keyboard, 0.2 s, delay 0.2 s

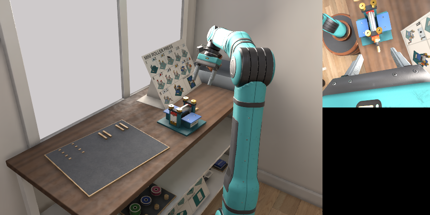R 208 560 1325, -31 88 -36, -75 0 66, 80. Camera 740, 1 47 88, 100 -2 0

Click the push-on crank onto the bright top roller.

-
